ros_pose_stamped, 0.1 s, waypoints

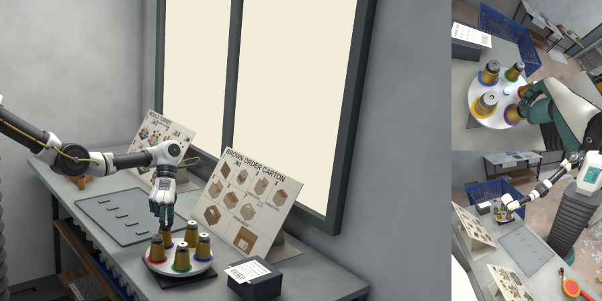R 439 -523 133, 1 -1 -100, -84 -54 0, 0, tips 27 47 119, 24 56 123, 5 64 125, -11 43 56, -22 42 51. Base. Camera -595 -1408 827, 79 53 -31, 57 -82 7
pose: {position: {x: 0.4390, y: -0.5229, z: 0.1334}, orientation: {x: 0.878, y: -0.479, z: 0.005, w: 0.003}}
gripper: {position: 0.0000}
thumb: {thumb_x: 0.0265, thumb_y: 0.0469, thumb_z: 0.1188}
index: {index_x: 0.0237, index_y: 0.0559, index_z: 0.1235}
middle: {middle_x: 0.0051, middle_y: 0.0636, middle_z: 0.1254}
ring: {ring_x: -0.0105, ring_y: 0.0434, ring_z: 0.0557}
little: {little_x: -0.0221, little_y: 0.0417, little_z: 0.0509}
base: {forward: 0.0000, left: 0.0000, turn_left: 0.000}

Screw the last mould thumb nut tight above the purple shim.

pose: {position: {x: 0.4378, y: -0.5165, z: 0.1318}, orientation: {x: 0.879, y: -0.477, z: -0.002, w: -0.002}}
thumb: {thumb_x: 0.0194, thumb_y: 0.0617, thumb_z: 0.1112}
index: {index_x: 0.0213, index_y: 0.0463, index_z: 0.1194}
middle: {middle_x: 0.0050, middle_y: 0.0456, middle_z: 0.1170}
ring: {ring_x: -0.0103, ring_y: 0.0430, ring_z: 0.0556}
little: {little_x: -0.0214, little_y: 0.0409, little_z: 0.0515}
base: {forward: -0.0001, left: 0.0003, turn_left: 0.001}
